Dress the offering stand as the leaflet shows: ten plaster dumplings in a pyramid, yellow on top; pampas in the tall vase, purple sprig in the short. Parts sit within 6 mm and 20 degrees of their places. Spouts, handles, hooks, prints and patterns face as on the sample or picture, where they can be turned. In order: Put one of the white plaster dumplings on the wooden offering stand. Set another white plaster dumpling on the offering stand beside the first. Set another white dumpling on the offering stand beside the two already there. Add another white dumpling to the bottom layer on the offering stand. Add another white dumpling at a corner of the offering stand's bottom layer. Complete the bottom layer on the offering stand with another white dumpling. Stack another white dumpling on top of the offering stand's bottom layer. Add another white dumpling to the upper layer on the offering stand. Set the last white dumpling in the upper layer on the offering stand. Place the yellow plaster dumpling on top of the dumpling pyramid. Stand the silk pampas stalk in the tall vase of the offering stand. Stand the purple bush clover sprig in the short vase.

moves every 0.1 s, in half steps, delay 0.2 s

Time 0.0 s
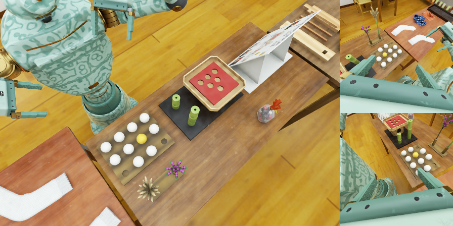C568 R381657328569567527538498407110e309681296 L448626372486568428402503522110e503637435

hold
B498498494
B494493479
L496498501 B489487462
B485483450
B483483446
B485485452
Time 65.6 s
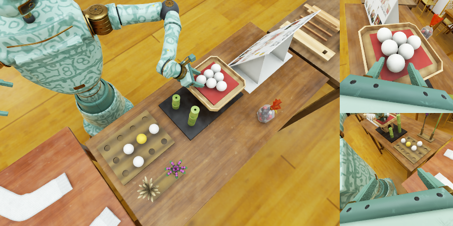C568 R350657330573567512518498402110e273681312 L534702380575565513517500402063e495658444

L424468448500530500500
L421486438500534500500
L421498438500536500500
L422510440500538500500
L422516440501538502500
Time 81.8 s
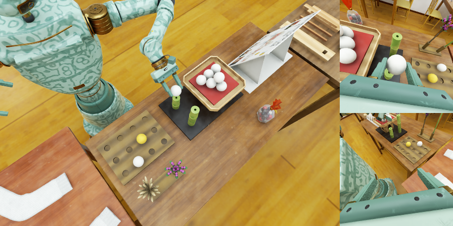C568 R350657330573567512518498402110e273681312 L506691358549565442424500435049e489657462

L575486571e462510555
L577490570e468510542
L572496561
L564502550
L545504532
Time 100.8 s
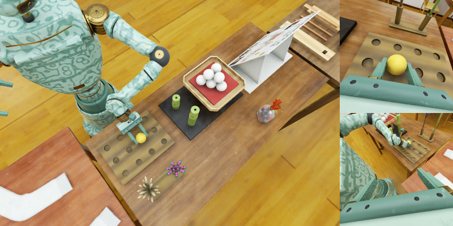C568 R350657330573567512518498402110e273681312 L462730312550564442424500435049e485674393

L552418549
L560424556
L565430560
L567436564
L569442567
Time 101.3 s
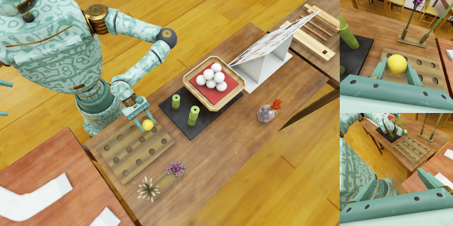C568 R350657330573567512518498402110e273681312 L474708323549564441424500436049e493662409

L572448570
L573452572
L573456572
L574458573
L574460573
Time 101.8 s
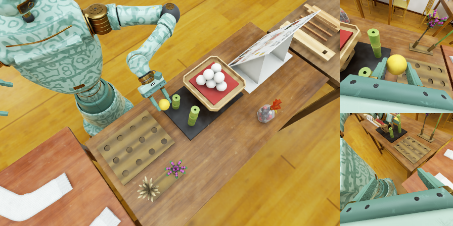C568 R350657330573567512518498402110e273681312 L493693342549564441424500436049e496657440

L575464575
L575468575
L575468575e467512568
L576470572e468516554
L576476568
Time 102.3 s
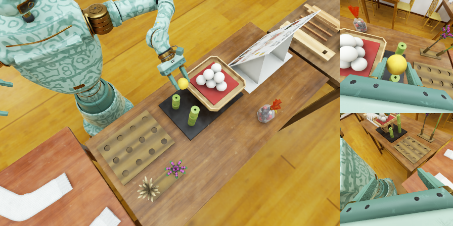C568 R350657330573567512518498402110e273681312 L511683360549564441424500436049e487657466

L574486556
L563498541
L537502521
hold
L498498501
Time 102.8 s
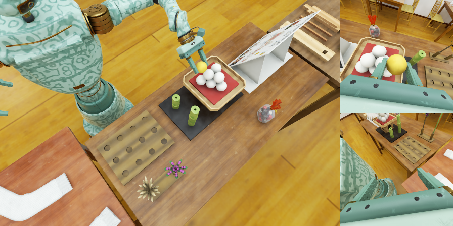C568 R350657330573567512518498402110e273681312 L533678378549564441424500435049e481660476

hold
L503498501
L517500502
L534502504501500502500
L549504507
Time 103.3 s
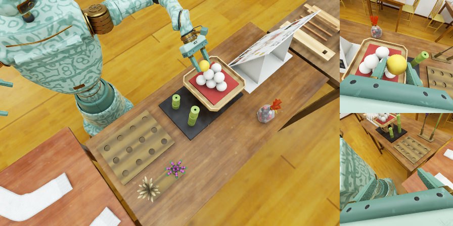C568 R350657330573567512518498402110e273681312 L535678379550564441424500435049e481660476

L558506510
L551514511
L536522508
L521524505e504508498
L508518502
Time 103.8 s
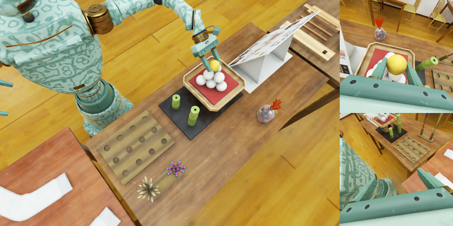C568 R350657330573567512518498402110e273681312 L548680381549565442424500435049e483659473

L503512501
L501508502
hold
L498502501
L498500501
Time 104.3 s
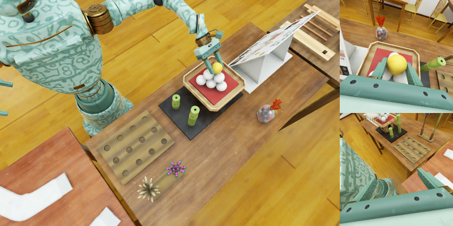C568 R350657330573567512518498402110e273681312 L551685381549564442424500435049e483660473

hold
L500498500500500500514
hold
hold
hold
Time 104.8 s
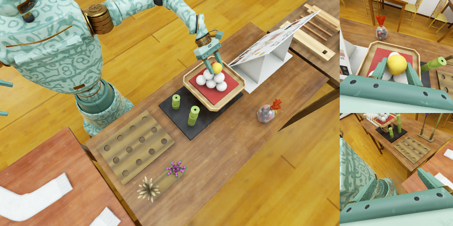C568 R350657330573567512518498402110e273681312 L551685382549564442424500435049e483660473

L497496504
L491480509
L482460517
L466442514
L451438502
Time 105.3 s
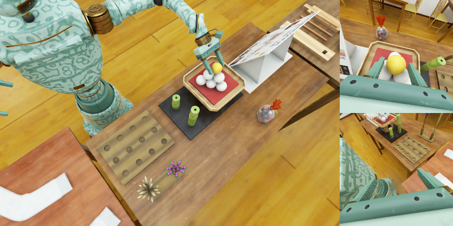C568 R350657330573567512518498402110e273681312 L550684382549565442424500435063e483660473

L435448476499500498500
L425462450
L422476433499502498500
L423486426497502499500
L427494424496502497500
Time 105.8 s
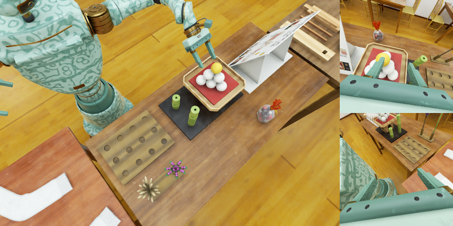C568 R350657330573567512518498402110e273681312 L535670379550564441424500435063e482658474

L428500423496502497500
L431504419496502497500
L433506418496502497500
L434510417496502497500
Re498500501 L438514415e523488412
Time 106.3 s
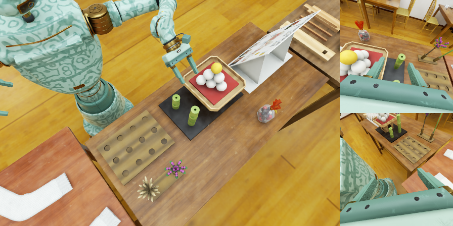C568 R350657330573567512518498402110e273681312 L515668357551561439423500436063e490655460

L438518415496502497500e517486406
L440516414e513488406
L441524413496502497500
L444526414496502497500
L446528413495502498500
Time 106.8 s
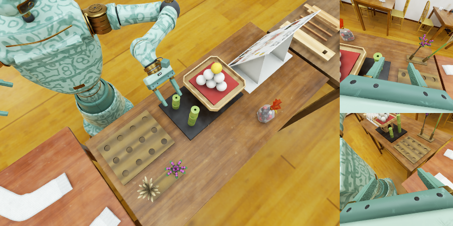C568 R350657330573567512518498402110e273681312 L498673334551558437422500437063e496653435

L449530414495502498500
L449534414496502497500
L451534415496502497500
L455538413496502497500
L458542414496502497500
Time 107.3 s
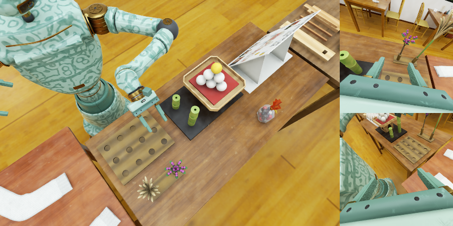C568 R350657330573567512518498402110e273681312 L484681310552555434421500438063e493655407

L460544415496502497500
L465546414496502497500
L471552413496502497500e447524428
L478554414e443522433
L489554417497502499500
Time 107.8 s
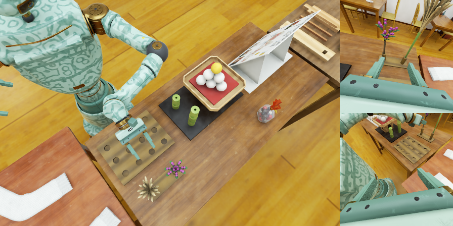C568 R350657330573567512518498402110e273681312 L472693285552552432421500439063e482661384

L503554421
L519548435
L531536451
L523518476499500498500
L511502494
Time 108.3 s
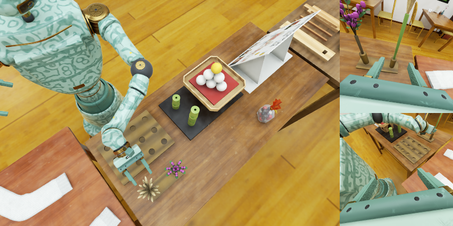C568 R350657330573567512518498402110e273681312 L471708263552550431420500440063e466668368

L505498502
hold
L505502497500500500475
L518512483
L530524468
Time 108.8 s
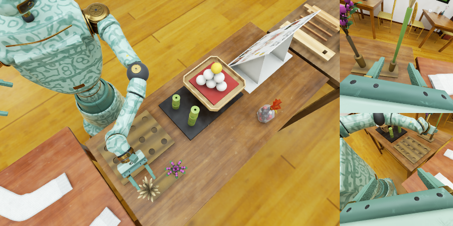C568 R350657330573567512518498402110e273681312 L474710260552550431420500440063e463669367

L530526463501500502500
L523520471
L514510483
L507504492
L503502496
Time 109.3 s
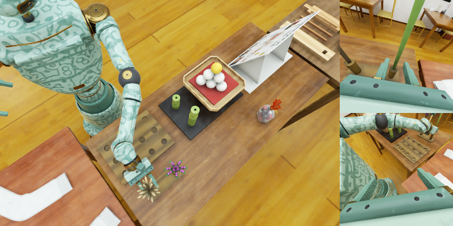C568 R350657330573567512518498402110e273681312 L480716253552551431420500440038e453672361

hold
hold
L501498502
L501498502499500498469
hold
